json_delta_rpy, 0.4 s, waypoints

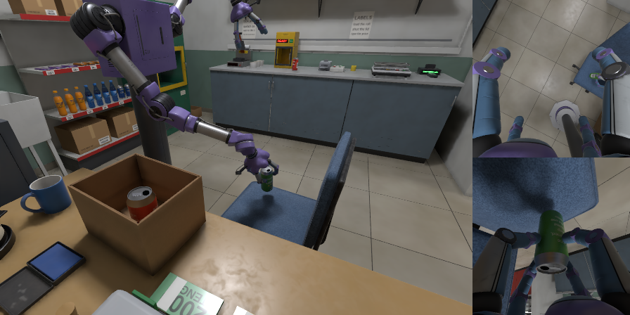R 682 -7 634, 32 47 -82, -7 88 47, 63, tips 0 -41 179, 42 0 179, 0 42 178, -42 -1 178. L 467 414 1261, 41 15 -90, 84 -45 30, 195, tips 0 110 179, 110 0 179, 0 -110 179, -110 0 179. Camera 855 -1005 1283, -28 83 -48, 95 32 -1

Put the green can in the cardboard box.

{"right": {"position": {"x": -10.1, "y": -23.1, "z": 63.4}, "rotation": {"roll": 6.1, "pitch": 0.7, "yaw": -1.8}, "grip": 0.25, "thumb": {"thumb_x": 0.0, "thumb_y": 8.8, "thumb_z": -2.8}, "index": {"index_x": -12.0, "index_y": -2.0, "index_z": -4.0}, "middle": {"middle_x": 1.0, "middle_y": -11.0, "middle_z": -3.0}, "ring": {"ring_x": 10.0, "ring_y": 2.0, "ring_z": -3.0}}, "left": {"position": {"x": 0.0, "y": 0.1, "z": 0.0}, "rotation": {"roll": 0.1, "pitch": 0.0, "yaw": 0.1}}}
